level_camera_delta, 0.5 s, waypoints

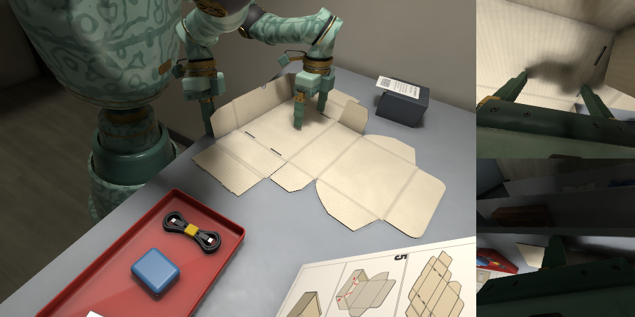R -23 426 547, 19 90 -39, 45 27 85, 0. L 236 420 630, 13 98 -11, 69 -1 73, 102. Base. Camera 1263, 7 69 72, 99 -10 0

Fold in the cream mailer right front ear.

R500501500500500500500 L498501501500500500500 B500500500
